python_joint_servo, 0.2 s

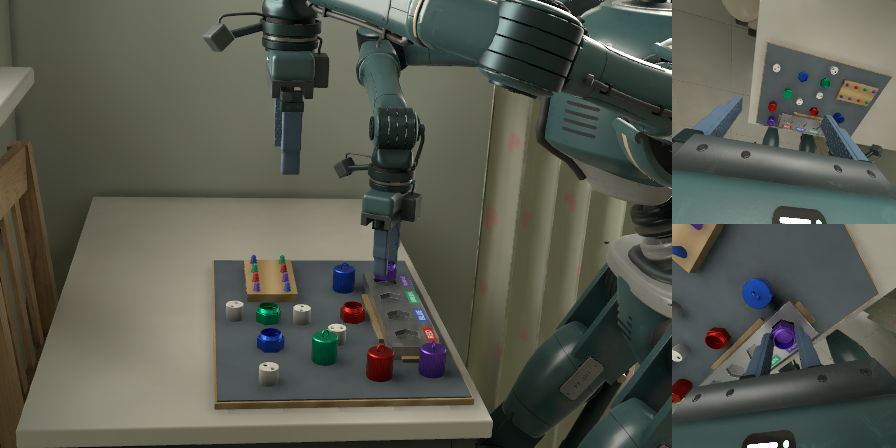R joints 84 34 -104 120 -103 77 -62, 346 -93 60, 0 0 -100, -51 -86 0, 31. L joints 111 29 -97 78 -73 98 -132, 524 155 304, 0 0 -100, 0 -100 0, 110. Torso joints 355. Base. Camera 625 1305 622, -13 -93 -33, -99 12 5
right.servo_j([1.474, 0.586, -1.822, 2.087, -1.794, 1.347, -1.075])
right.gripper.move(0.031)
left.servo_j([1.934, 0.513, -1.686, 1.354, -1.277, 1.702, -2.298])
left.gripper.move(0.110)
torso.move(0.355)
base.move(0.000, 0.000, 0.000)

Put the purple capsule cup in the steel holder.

right.servo_j([1.464, 0.584, -1.828, 2.081, -1.805, 1.340, -1.075])
right.gripper.move(0.022)
